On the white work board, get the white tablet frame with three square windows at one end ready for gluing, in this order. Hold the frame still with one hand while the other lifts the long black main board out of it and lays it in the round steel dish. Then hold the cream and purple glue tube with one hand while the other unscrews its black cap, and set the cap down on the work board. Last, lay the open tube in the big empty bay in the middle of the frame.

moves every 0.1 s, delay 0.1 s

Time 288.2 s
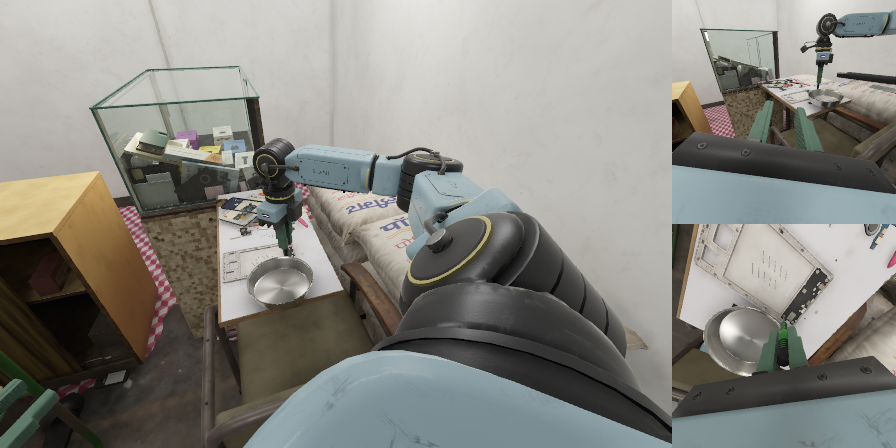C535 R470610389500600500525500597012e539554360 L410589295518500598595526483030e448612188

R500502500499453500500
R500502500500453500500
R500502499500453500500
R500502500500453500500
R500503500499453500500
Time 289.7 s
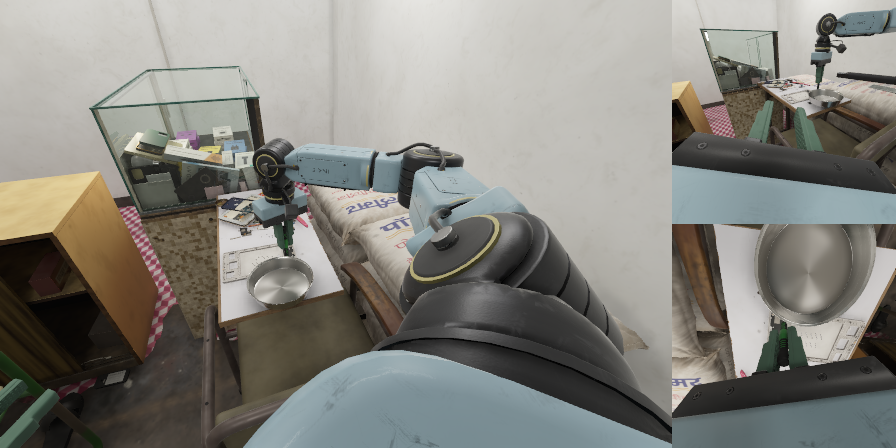C534 R470609389500600501434500425012e539552360 L410589295518500598595526483030e448612188

R500502500500479500500
R500503500500494500500
hold
hold
R500496500
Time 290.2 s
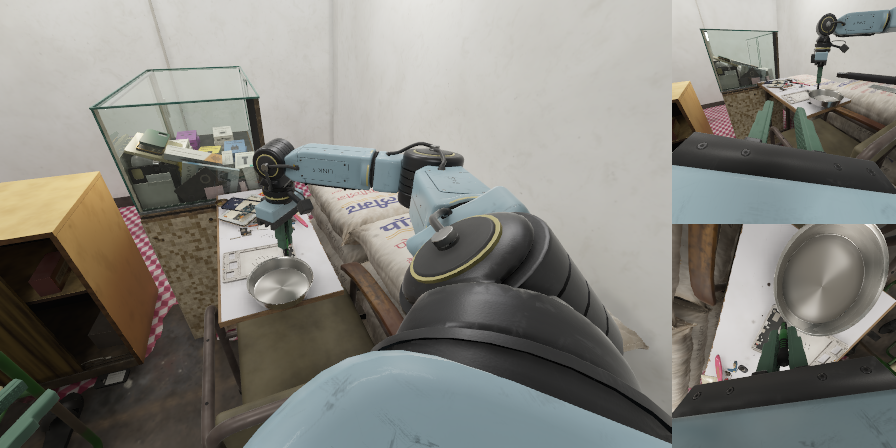C534 R470609389500600501450500414012e539552360 L410589295518500598595526483030e448612188

R500492500
hold
R500498500500504500500
R500499500500523500500
R500499500500543500500
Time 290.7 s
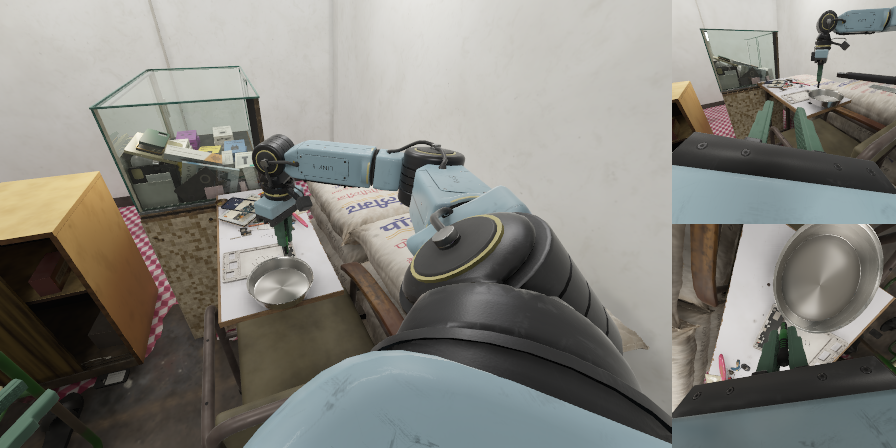C535 R470607389500600500437500422012e539551360 L410589295518500598595526483030e448612187

R500500500500552500500
R500501500499554500500
R500500500499554500500
R500500500500554499500
R500500500500554499500
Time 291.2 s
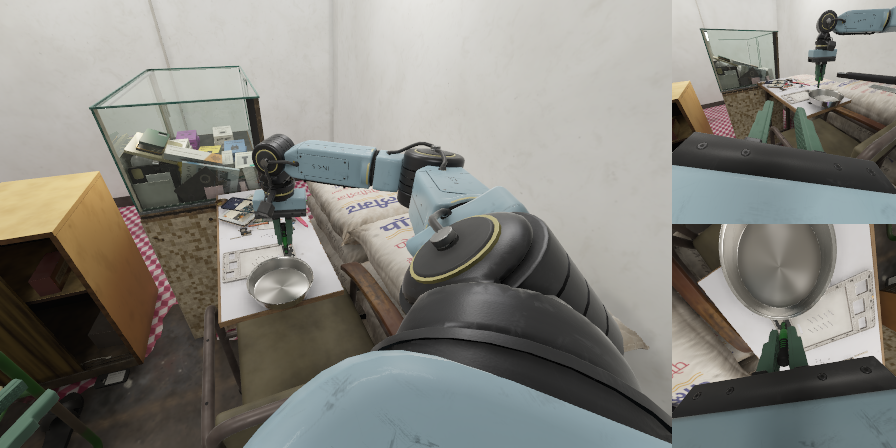C535 R470607389501600500401501511012e539552360 L410589295518500598595526483030e448612188

R500500500500554500500
R500500500500554500500
R500500500500554500500
R500500500500554500500
R500500500500555500500
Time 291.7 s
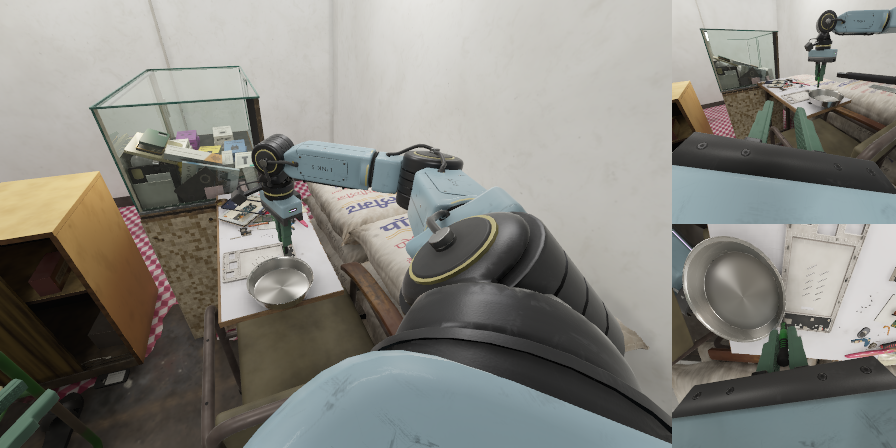C535 R470607389500600500467500595012e539553360 L410589295518500598595526483030e448612188

R500500500500554500500
R500500500500554500500
R500500500500554500500
R500500500499554500500
R500500500499554500500
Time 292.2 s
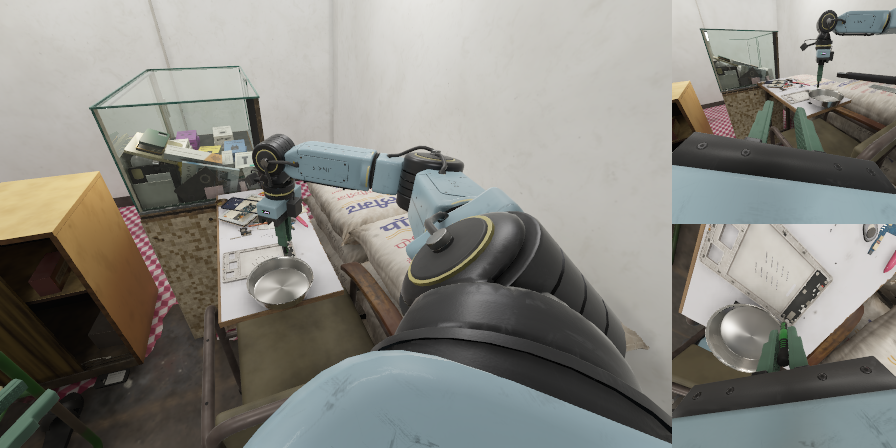C535 R470607389500600500555501583012e539554360 L410589295518500598595526483030e448612188

R500500500500554499500
R500500500500554499500
R500500500500554500500
R500500500500554500500
R500500500500554500500
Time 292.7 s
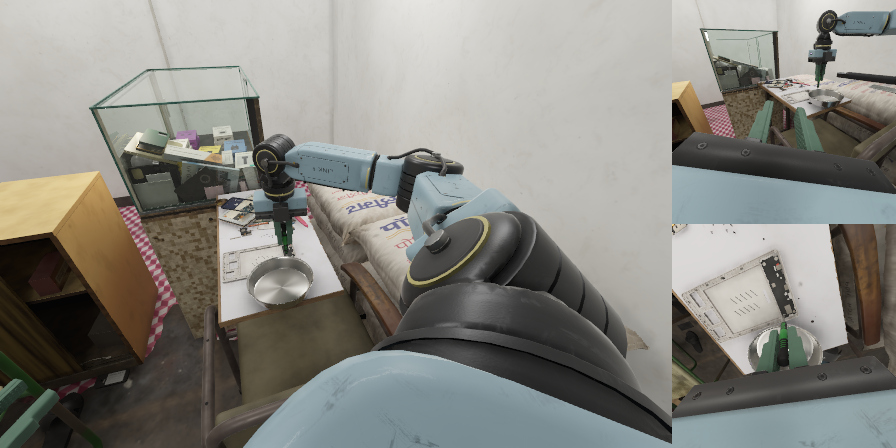C535 R470607389499600500600501496012e539555360 L410589295518500598595526483030e448612188

R500500500499554500500
R500500500499554500500
R500500500500555499500
R500500499500554499500
R500500499499554500500
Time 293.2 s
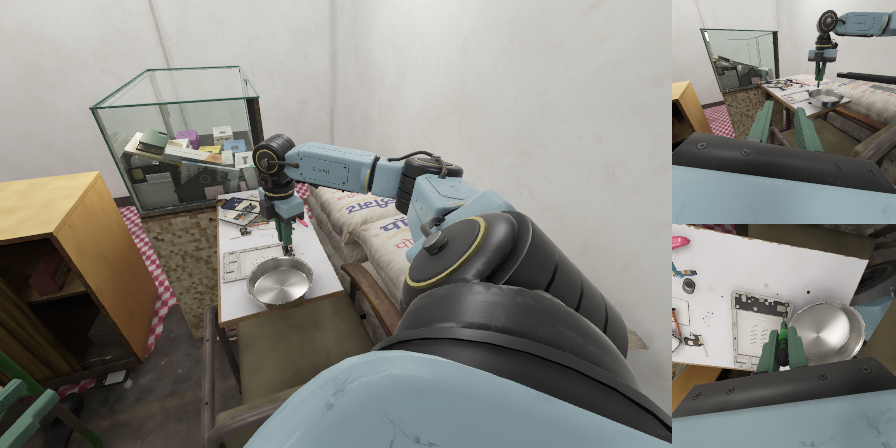C535 R470607389500600501548500412012e539556359 L410589295518500598595526483030e448612188

R500500500499550500500
R500500501500532500500
R500500500
R500500500500502500500
hold
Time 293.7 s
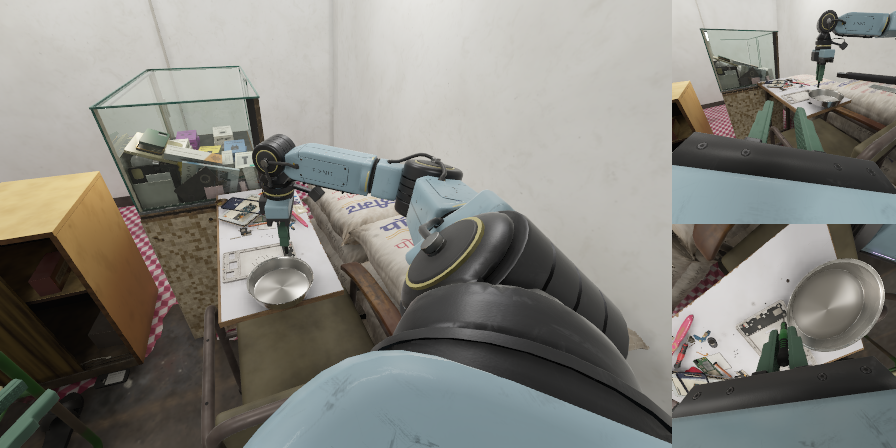C535 R470607389500600500502500400012e539557359 L410589295518500598595526483030e448612188

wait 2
R500501500
R500504500
R500505500
R500502500
hold
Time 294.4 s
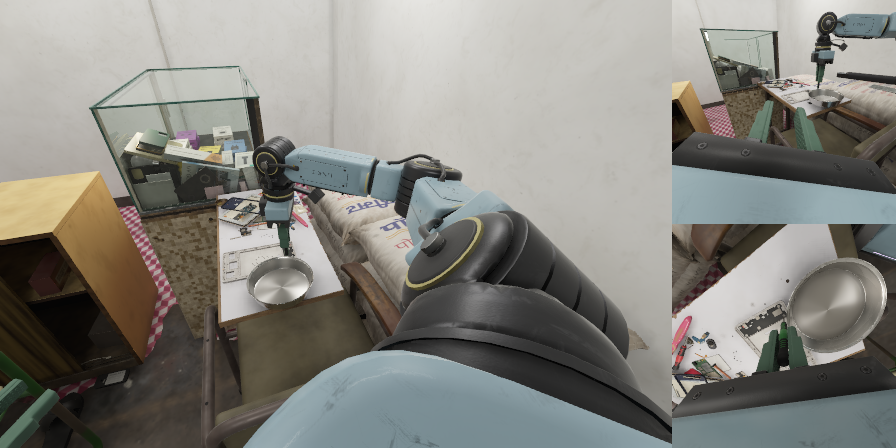C535 R470609389500600500502500400012e539557359 L410589295518500598595526483030e448612188

R500500500
R500501500
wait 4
R500501500
hold
hold
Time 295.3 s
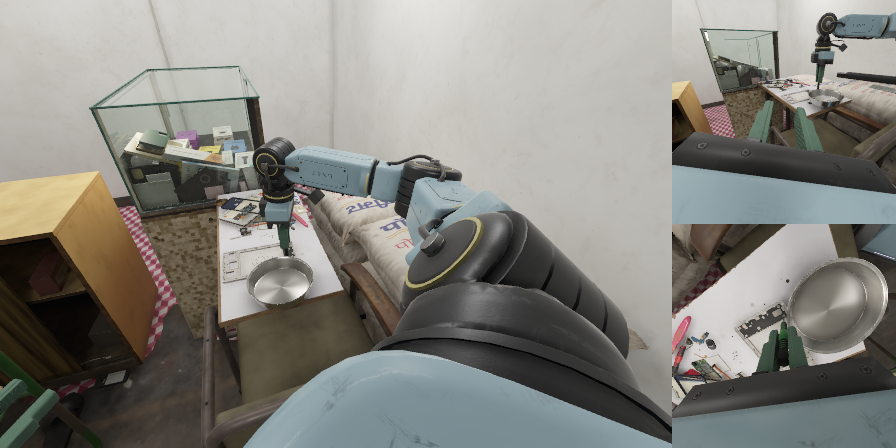C535 R470609389500600500502500400012e539557359 L410589295518500598595526483030e448612188

hold
hold
R500501500
hold
hold
R500501500
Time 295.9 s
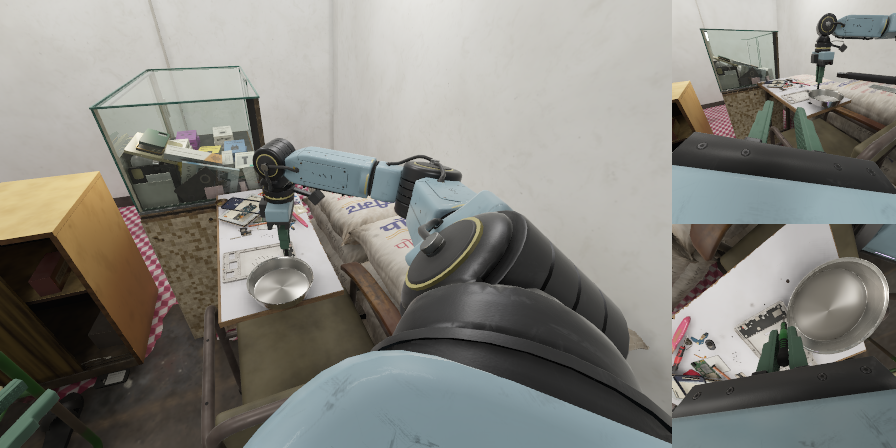C535 R470609389500600500502500400012e539557359 L410589295518500598595526483030e448612188

hold
R500502500
hold
hold
R500502500500496500500
R500502500500479500500
